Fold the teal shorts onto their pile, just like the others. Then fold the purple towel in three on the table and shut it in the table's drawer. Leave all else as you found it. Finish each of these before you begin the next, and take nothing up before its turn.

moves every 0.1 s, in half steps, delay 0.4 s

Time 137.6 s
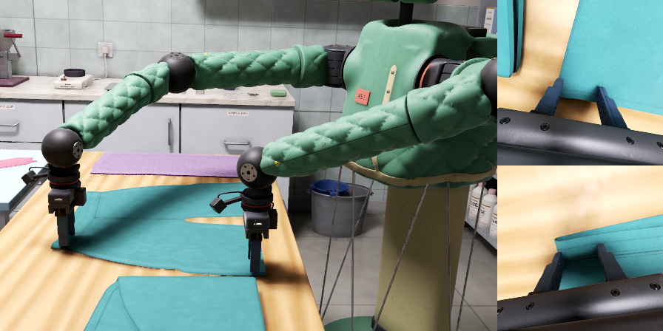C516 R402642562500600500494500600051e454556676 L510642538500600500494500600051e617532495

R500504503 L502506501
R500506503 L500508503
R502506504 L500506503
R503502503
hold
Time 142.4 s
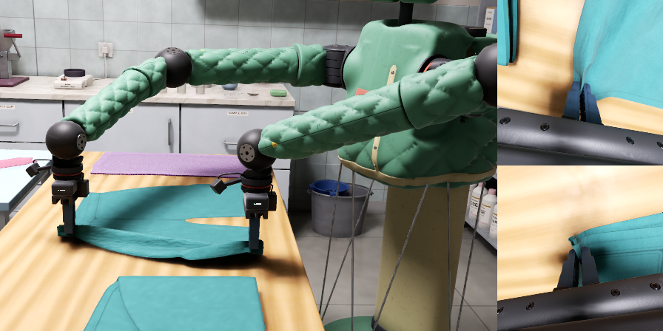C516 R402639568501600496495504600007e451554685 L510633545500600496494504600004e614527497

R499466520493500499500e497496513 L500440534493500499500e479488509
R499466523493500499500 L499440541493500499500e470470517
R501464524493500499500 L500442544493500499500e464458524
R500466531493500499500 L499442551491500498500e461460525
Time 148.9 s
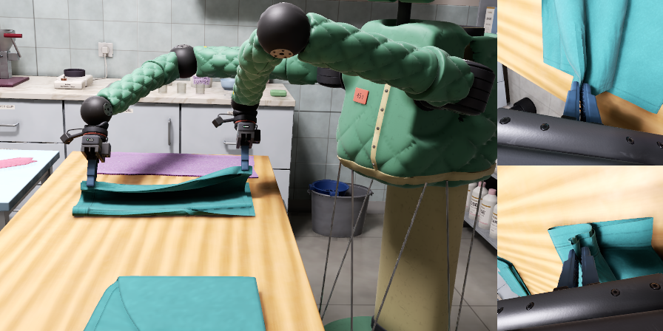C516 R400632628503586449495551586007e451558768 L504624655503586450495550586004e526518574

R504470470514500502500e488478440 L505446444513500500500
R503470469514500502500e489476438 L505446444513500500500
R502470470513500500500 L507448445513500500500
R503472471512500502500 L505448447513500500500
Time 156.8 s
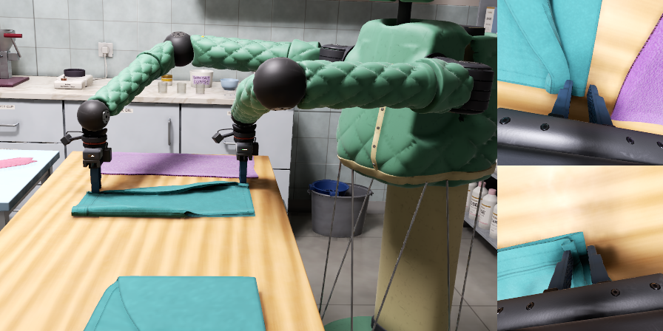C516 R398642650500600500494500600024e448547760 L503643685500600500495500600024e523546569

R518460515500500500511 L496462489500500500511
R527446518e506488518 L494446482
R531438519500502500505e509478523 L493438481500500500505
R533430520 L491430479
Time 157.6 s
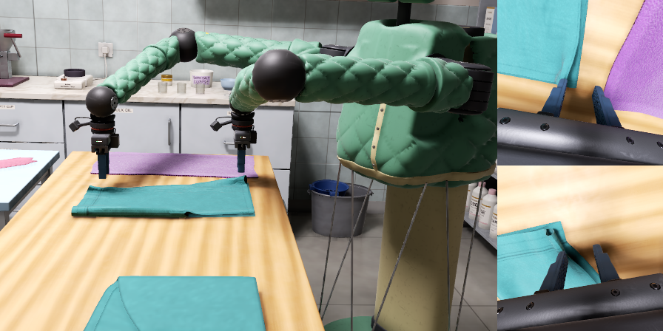C516 R402632658500600500495500600040e452543771 L501632687500600500494500600040e524541569

R537424521500500500505 L491424477500500500505
R534430521 L491430477
R531436519500500500506e511482517 L490438478500500500505
R527444518 L491444482
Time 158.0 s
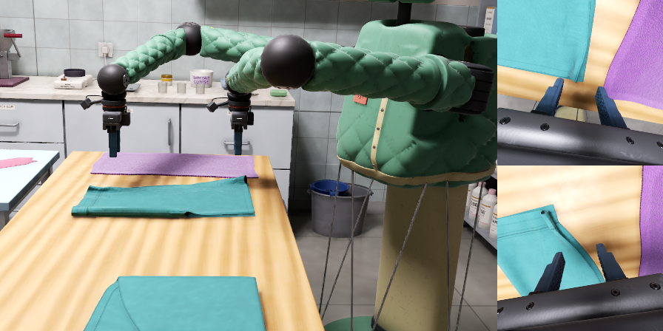C516 R410616664500600500495500600050e456539780 L498616682500600500494500600050e528532563

R524454512 L494454485
R515472507 L499472492
L501490498
hold
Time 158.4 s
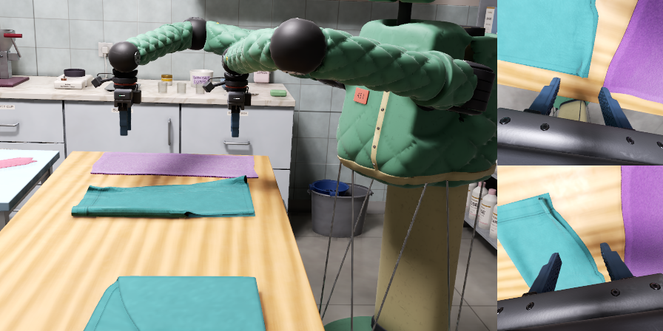C516 R417601668500600499495501600061e460535787 L495601677500600500494500600060e532525558

hold
hold
hold
R506494500 L505498497
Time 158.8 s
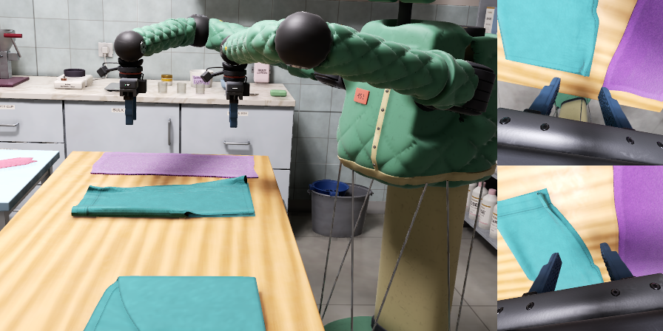C516 R420595670500600500495500600061e461533790 L494595675500600500494500600060e534522557

L505498497
hold
hold
R507500501500494500500 L499502492500506500500
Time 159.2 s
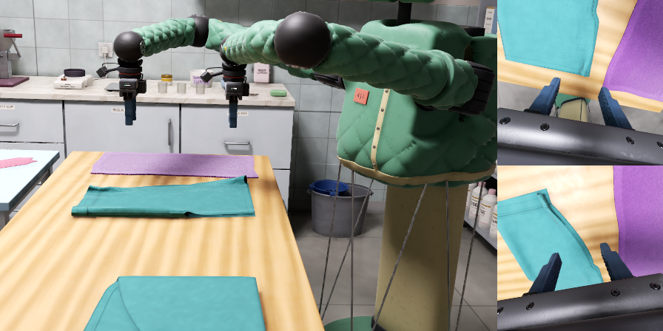C516 R419595670500600500495500600061e461533790 L494595675500600500494500600060e534522557

R513504500500488500500 L496504483500512500500
R515506497500484500500 L494506479500514500500
R515508497500484500500 L492508478499516502500
R517508499500482500500 L491510474499518502500
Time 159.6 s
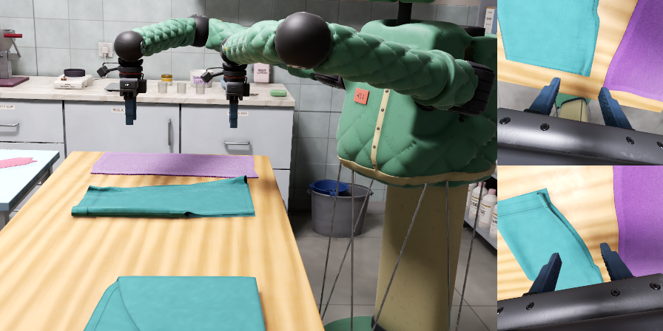C516 R420595670500600500495500600061e461533790 L494596675500600500494500600060e534522556

R518510500500480500500 L489510473500520500500e506518484
R520510498500480500500 L489510473500520500500
R521510500500480500500 L488512471500522500500
R521512500502476501500 L486514467500524500500
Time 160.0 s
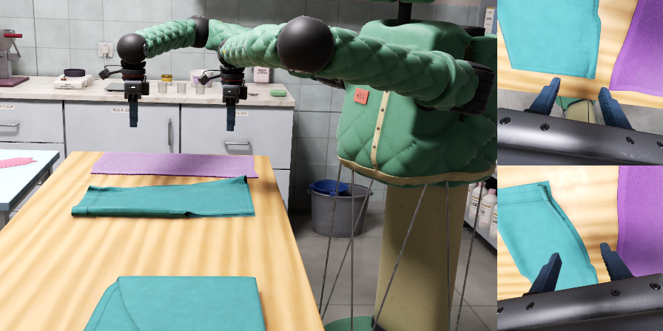C516 R422597670500600500484500599061e461534790 L493598671500600500505500600060e535525554

R523512498502476501500 L486514467500524500500
R524512497500476500500e495502491 L484514466500524500500
R523514498500474500500 L484514466502524501500
R524514499500474500500 L486514464500526503500
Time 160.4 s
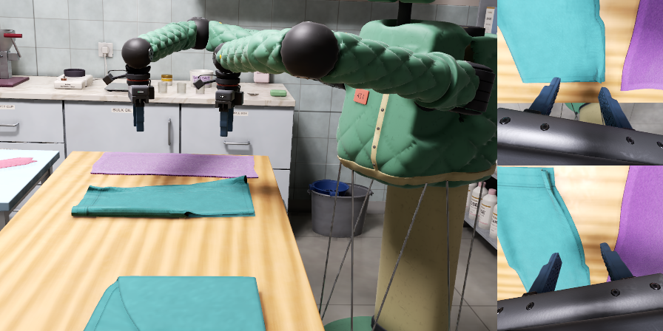C516 R426600670500600500469501595061e462536791 L490601665500600500521500598060e537527549

R525516498500472500500 L484516463499528502500
R525514498500472500500 L484516463500528500500
R525516498500472500500 L483516462500528500500e509522484
R525516498500472500500 L483516462500528500500e507516488
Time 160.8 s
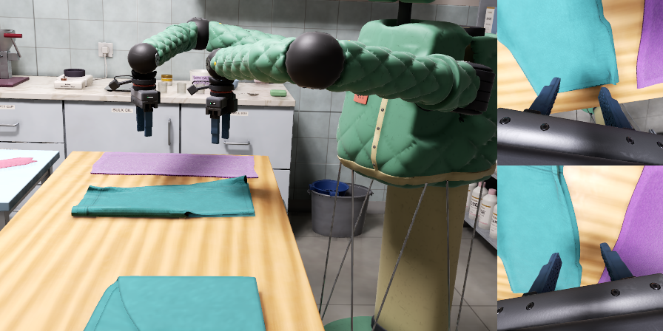C516 R430604670500600500452500588061e462536791 L486604657500600500538500592060e540532545

R524514499500472500500 L483516462500528500500
R527516499500472500500 L484516460500528500500
R525516498500472500500e495504493 L484516460499528502500
R525516498500472500500e495502493 L483516462499528502500
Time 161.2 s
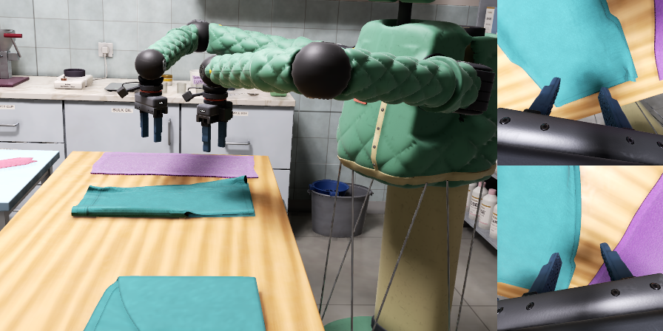C516 R435608669500600500434500575061e462538792 L481608649500600500557500582060e542535540

R525514498500472500500 L483516462500528500500
R524516499500472500500 L484516463500526500500
R524516499500472500500 L484516463502526501500
R525514498500474500500 L484514463502528501500
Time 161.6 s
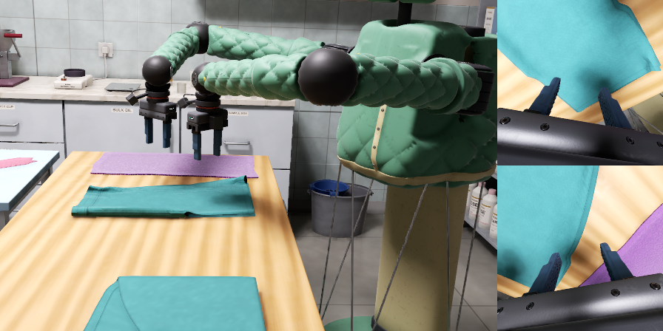C516 R440612669500600500420500560061e462540792 L477613641500600500573500568060e545538536

R525514498500474500500 L484514463500528500500
R523514498500474500500 L484514466499524502500
R521514500500476500500 L486514467499524502500
R521512500500478500500 L487512468500524500500e504510495
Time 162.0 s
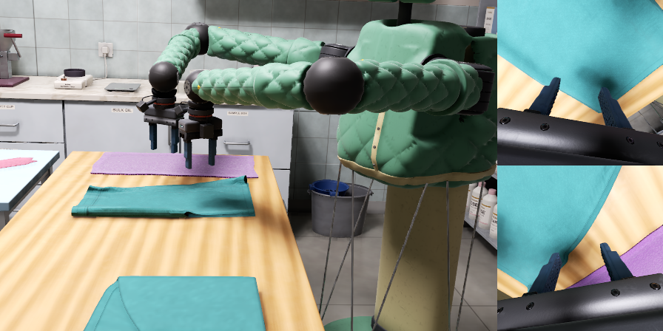C516 R445616669500600500409500541061e462541793 L473617633500600500586500552060e548542533

R520512498500478500500e493500486 L486512470500522500500
R520510498500478500500 L488510471500520500500
R518508497500480500500 L489510473500520500500
R517510499500482500500 L491512474500518500500
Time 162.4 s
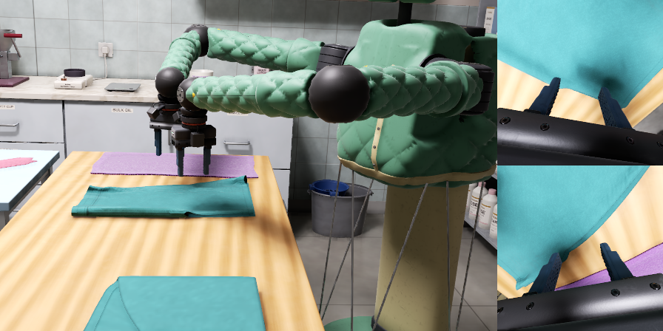C516 R449620669500600500403500523061e462543792 L469620625500600500594500534060e550545530

R517508499500484500500 L491508477499516502500
R516506500500484500500 L493506481499516502500
R514510499500486500500 L493510484500514500500
R513532500 L492532488
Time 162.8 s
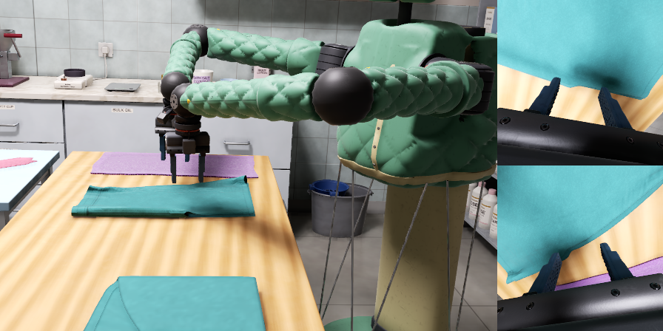C516 R453623668500600500400500507061e461543792 L466624619501600500598499518060e552546529

R513554500 L491554495
R513566500e488522480 L490568499
R513562500e488520477 L492562501
R511540499 L496540499
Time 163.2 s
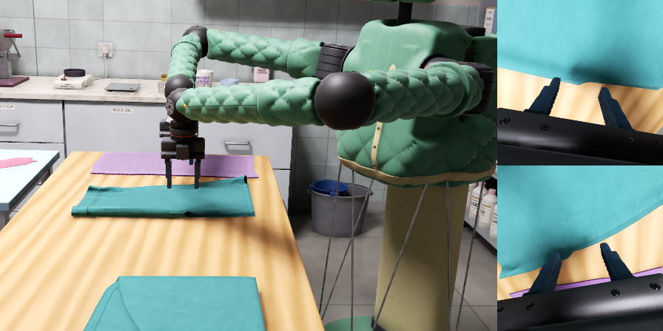C516 R456626668500600500400500495061e461544792 L463626614501600500600499506060e553548528

R506516500 L503516500
R503506500 L503506500
R503506500 L503508500
R503508500 L503508500
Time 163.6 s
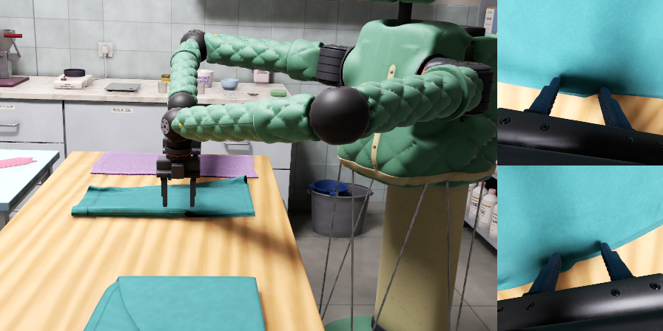C516 R458639668501600500400501495061e459548789 L461640614501600500600499506060e551556529

R501506498 L501506498
R503502500
R503498500 L503502500
hold
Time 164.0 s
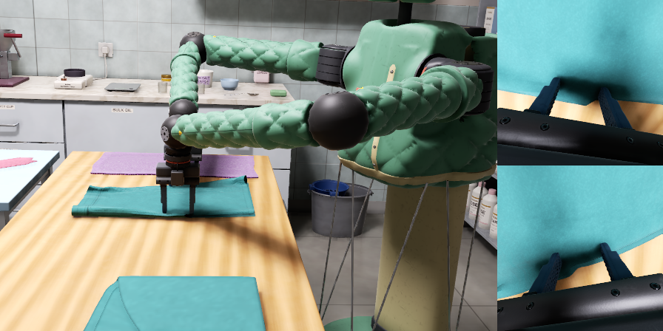C516 R458643668500600500400500495061e459549789 L461643614501600500600499506060e550558530

hold
hold
hold
R502498501
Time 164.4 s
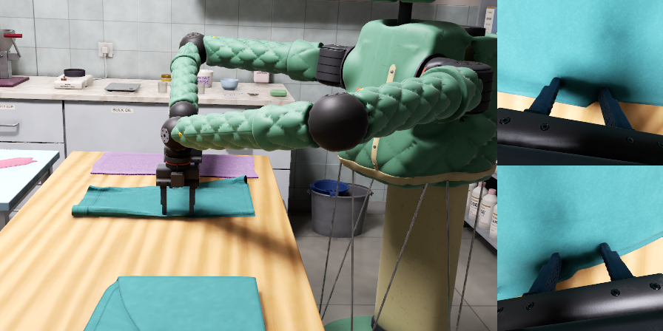C516 R458644668500600500400500495061e459550789 L461644614500600500600500506060e550559530

R500498500
hold
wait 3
R503500500
R503502500 L504504498
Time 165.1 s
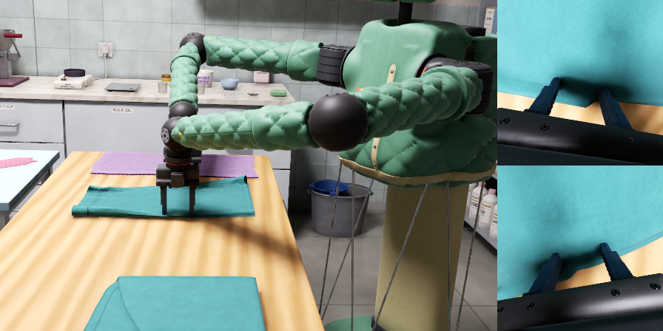C516 R458644668500600500400500495061e459550789 L461644614500600500600500506060e550559530

R503504500 L504506498
L503508500
R502504501502500501494 L503508500500500500495
hold
R501504498500500500500 L504508498501500498500
hold
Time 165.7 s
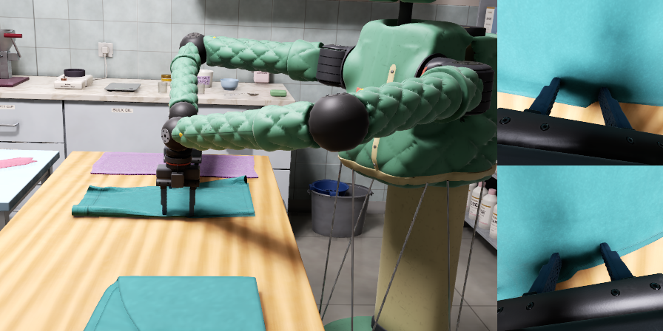C516 R458644668500600500400500495061e459550788 L461644614500600500600500506060e550559530

R503504500500500500495 L504506498501500498495
hold
R503504500500500500497 L506508500500500497497
Le494506508
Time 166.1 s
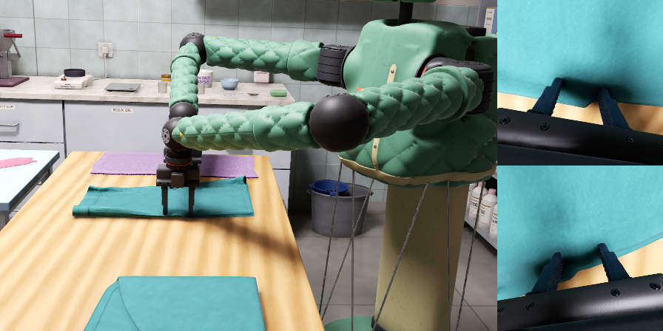C516 R458644668500600500400500495055e459550788 L461644614499600500600501506056e550559530

R502504501500500500496 L506506500501500498496
hold
hold
hold
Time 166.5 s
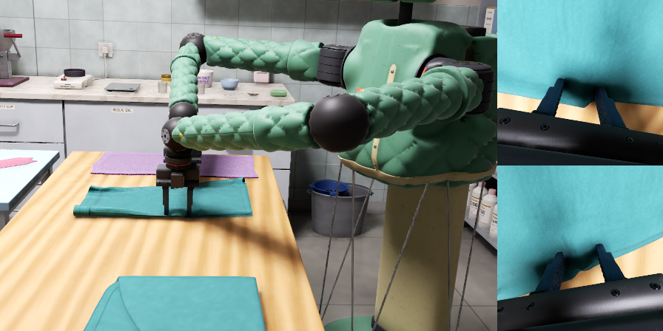C516 R458644668500600500400500495048e459550788 L460644614499600500600501505049e550559530

R504504501502500501495 L504508498498500499495
hold
R503504500500500500497 L506506500500500497497
hold
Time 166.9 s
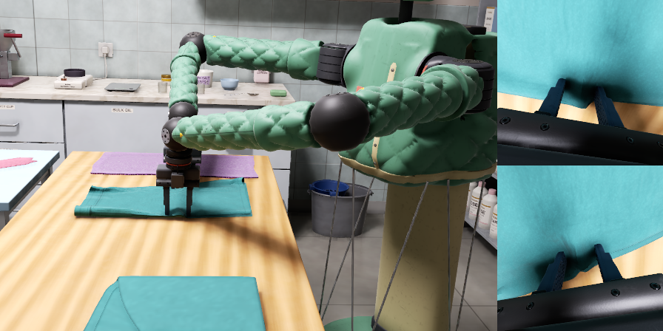C516 R458644668500600500400500495045e459549788 L461644614499600500600501505045e551558529

R503504500500500500496 L506508500501500498496
hold
hold
hold
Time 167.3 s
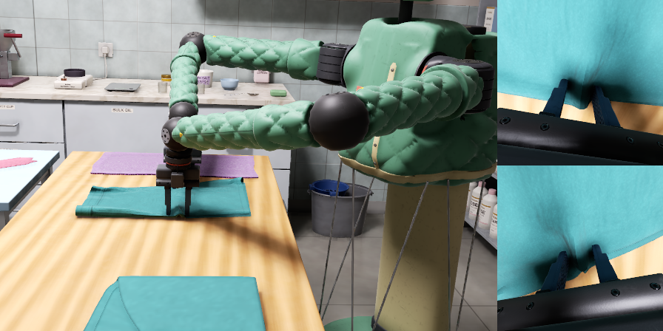C516 R458644668500600500400500495037e459549788 L461644614500600500600500505038e550558530

R504504501500500500495 L506506500500498497494
hold
R503504500500500500497
hold
R503504500502500501496 L504508498500500500494
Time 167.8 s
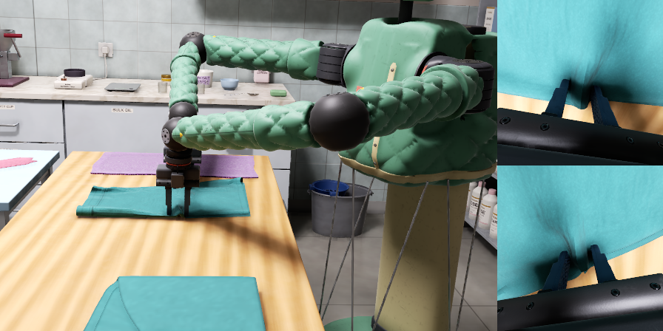C516 R458644668500600500400500495034e459549788 L461644614499600500600501505035e551558530

hold
hold
hold
R503504500500500500494 L506506500500500497494
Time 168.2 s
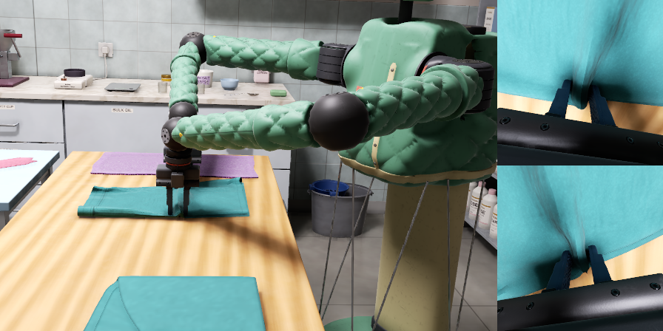C516 R458644668500600499400500495027e459549788 L461644614500600500600500506029e550558530

hold
hold
hold
R502504501500500500491 L506508500501500498491
